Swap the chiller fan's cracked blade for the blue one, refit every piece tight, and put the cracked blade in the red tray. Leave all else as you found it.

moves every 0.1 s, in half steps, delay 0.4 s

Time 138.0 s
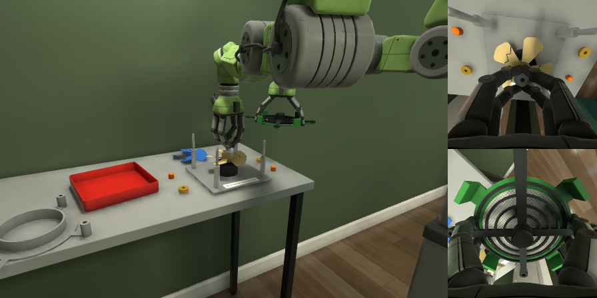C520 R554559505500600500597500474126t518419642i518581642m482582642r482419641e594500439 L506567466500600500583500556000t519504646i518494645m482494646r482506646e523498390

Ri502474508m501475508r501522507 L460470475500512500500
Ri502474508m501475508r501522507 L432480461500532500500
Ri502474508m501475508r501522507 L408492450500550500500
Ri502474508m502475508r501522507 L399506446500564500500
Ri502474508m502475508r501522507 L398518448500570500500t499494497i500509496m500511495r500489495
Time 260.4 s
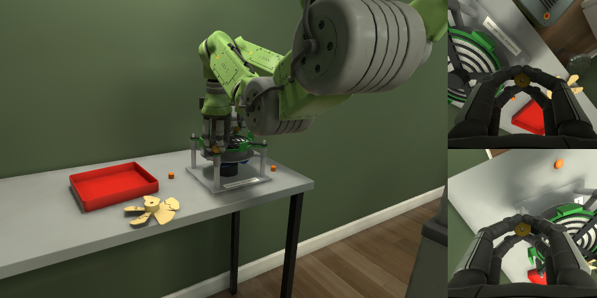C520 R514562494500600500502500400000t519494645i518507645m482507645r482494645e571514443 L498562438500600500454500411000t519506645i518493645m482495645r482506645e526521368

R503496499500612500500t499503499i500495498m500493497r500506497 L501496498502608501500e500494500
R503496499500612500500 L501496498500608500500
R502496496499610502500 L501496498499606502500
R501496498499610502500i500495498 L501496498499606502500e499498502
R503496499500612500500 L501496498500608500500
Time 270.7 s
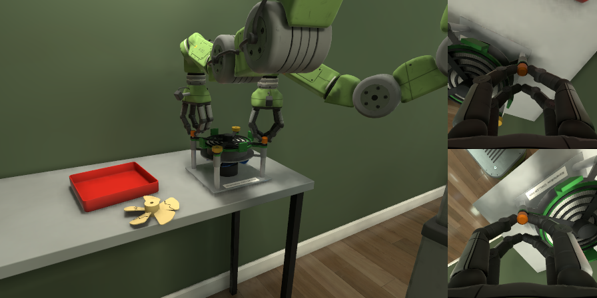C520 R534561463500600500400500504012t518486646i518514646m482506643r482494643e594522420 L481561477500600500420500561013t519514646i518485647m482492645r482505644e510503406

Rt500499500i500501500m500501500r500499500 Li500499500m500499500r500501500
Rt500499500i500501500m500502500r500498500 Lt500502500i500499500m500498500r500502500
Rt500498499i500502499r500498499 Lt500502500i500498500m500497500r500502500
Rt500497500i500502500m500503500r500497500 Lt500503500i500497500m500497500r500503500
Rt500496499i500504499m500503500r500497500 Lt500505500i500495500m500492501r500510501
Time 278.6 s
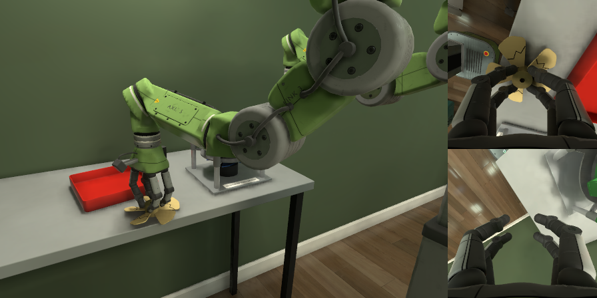C520 R559556490500600500400500504040t518472647i518528646m482528647r482472647e599518429 L459588406500600500420500561012t518514646i518486645m482486646r482514646e520530359

L501494498m500510496
L501472498t500494497i500510496r500490496
L499448502
L486438514t500493497
L467444528i500511496m500511496r500489496
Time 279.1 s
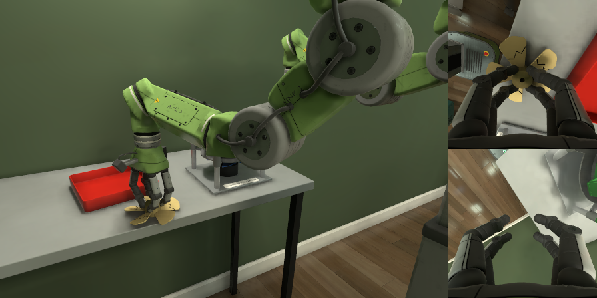C520 R559556490500600500400500504040t518472647i518528646m482528647r482472647e599518429 L459588406500600500420500561012t518514646i518486646m482487646r482513646e520530359

L441462549t500492497i500512495m500512495r500487495
R500500500 L424480566
L413492575
L413498577
L413500577
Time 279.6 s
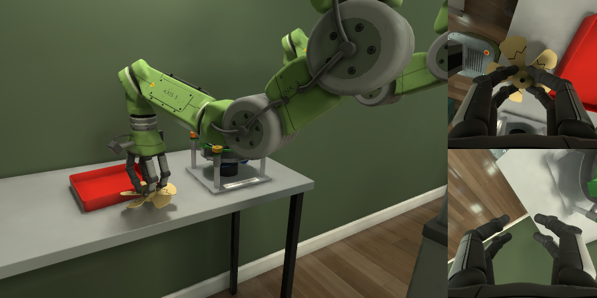C520 R559556490500600500400500504040t518472647i518528646m482528647r482472647e599518429 L455576410500600500421500561011t519513645i518487646m482487646r482513646e513525364

L419500573
L435502558
L453502541
L476502523
hold
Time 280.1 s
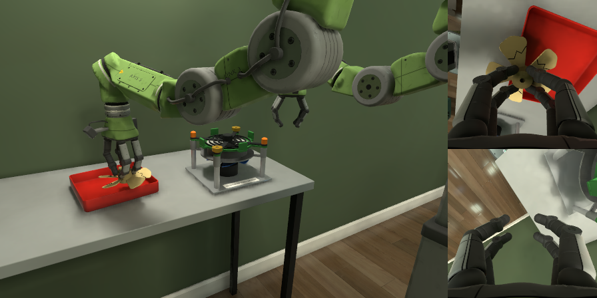C520 R558556490500600500400500504040t518472647i518528646m482528647r482472647e599518429 L433576429501600499420501561010t519513645i518487645m482487646r482513646e491513383

L503500499
hold
L503502499
L503516499
L504532500
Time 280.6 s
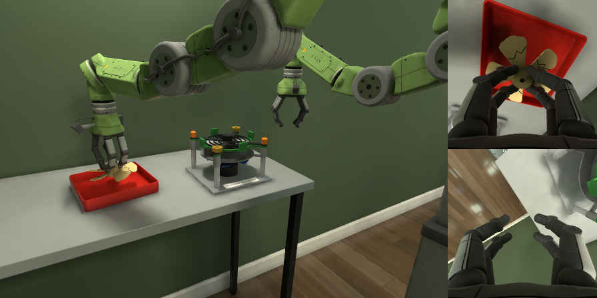C520 R558556490500600500400500504040t518472647i518528646m482528647r482472647e599518429 L424577437500600500421501561010t519513645i518487645m482487646r482513646e484508388

L504542500
L503542499
L503532499
L503518499t500495498i500509496m500509496r500490496
L503508499t500498499i500503499m500503499r500497499
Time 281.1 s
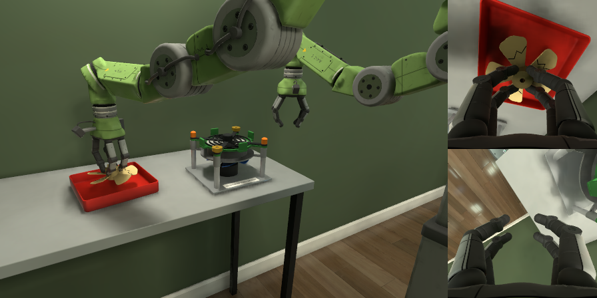C520 R559556490500600500400500504040t518472647i518528646m482528647r482472647e599518429 L424581437500600500421500561010t519513645i518487645m482487646r482513646e484509389

Lt500501500i500499500m500499500r500501500
Li500499500m500499500
L503500499t500502500i500498500m500498500r500502500
Lt500503500i500498500m500498500r500502500
Lt500507500i500494500m500493500r500507500
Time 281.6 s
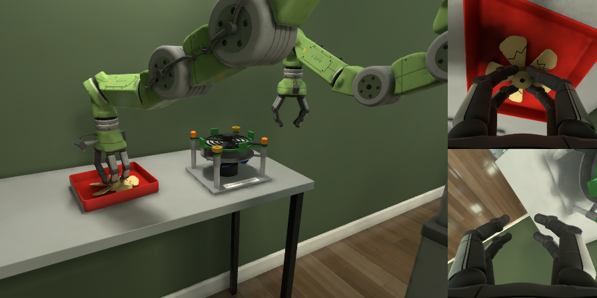C520 R559556490500600500400500504040t518472647i518528646m482528647r482472647e599518429 L424588437500600500421500561012t519513645i518486645m482487646r482514646e483509389

Lt500508501i500492501m500492501r500508501
Lt500505501r500506501
Li500495501
Li500496501m500499500
hold
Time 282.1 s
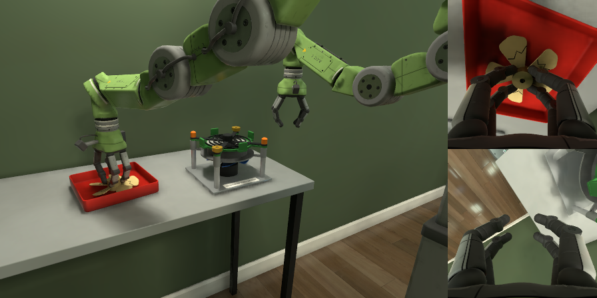C520 R559556490500600500400500504040t518472647i518528646m482528647r482472647e599518429 L424588437500600500421500561021t519519646i518482645m482482646r482518646e483509389

Li500497501
hold
hold
hold
L503472497
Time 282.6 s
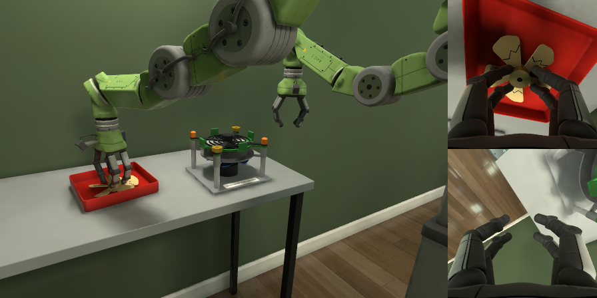C520 R559556490500600500400500504040t518472647i518528646m482528647r482472647e599518429 L424588437500600500421500561030t519522647i518477646m482477647r482522647e483509389

L503444497500498500500t500503500i500496500m500497500r500503500
L503422497500494500500t500506500i500496500m500495500r500506500
L509416493500488500500m500495500r500505500
L518414483500484500500i500499500
L528420473501480498500
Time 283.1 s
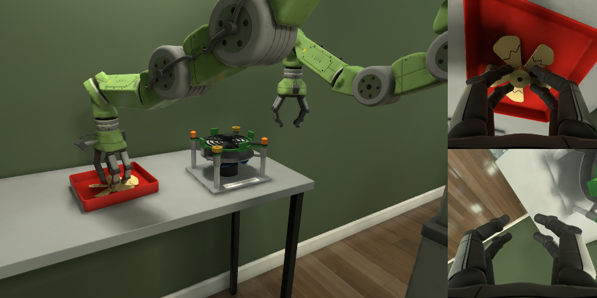C520 R558556490500600500400500504040t518472647i518528646m482528647r482472647e599518429 L424584437500600500420500561032t519522647i518475647m482477647r482522647e484509388

L541438458499478497500
L551462449499480497500
L547484454498486499500
L536494465498492499500
L521500480
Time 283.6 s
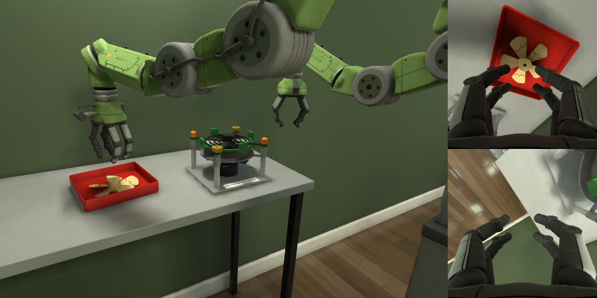C520 R559556490500600500400500504040t518472647i518528646m482528647r482472647e599518429 L428564433499600501413499550041t519528647i518472647m482472647r482528647e490508383

hold
hold
hold
hold
hold
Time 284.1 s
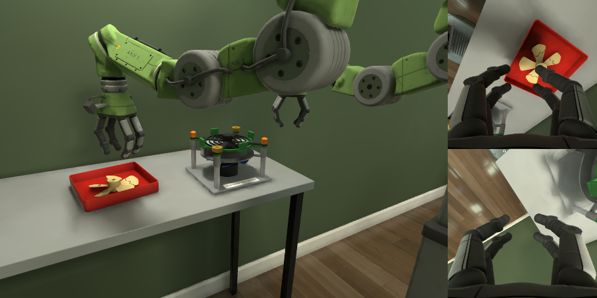C520 R559556490500600500400500504040t518472647i518528646m482528647r482472647e599518429 L437561424499600500409499542041t519528647i518472647m482472647r482528647e497511377

hold
hold
hold
hold
hold
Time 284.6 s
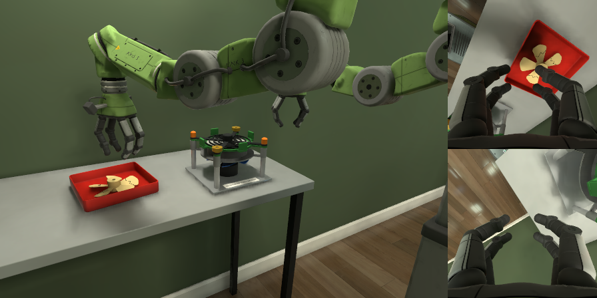C520 R559556490500600500400500504040t518472647i518528646m482528647r482472647e599518429 L436561425500600500409500542041t519528647i518472647m482472647r482528647e497511377

hold
hold
hold
hold
hold
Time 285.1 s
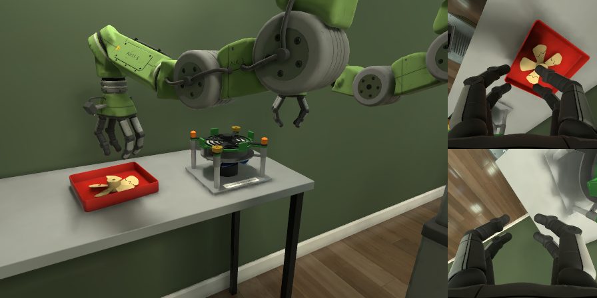C520 R559556490500600500400500504040t518472647i518528646m482528647r482472647e599518429 L436561425500600500409500542041t519528647i518472647m482472647r482528647e497511377

hold
hold
hold
hold
hold
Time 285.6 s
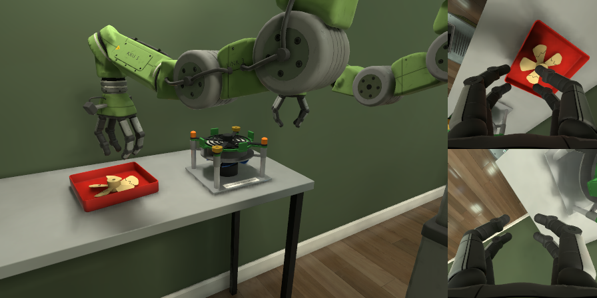C520 R559556490500600500400500504040t518472647i518528646m482528647r482472647e599518429 L436561425500600500409500542041t519528647i518472647m482472647r482528647e497511377

done
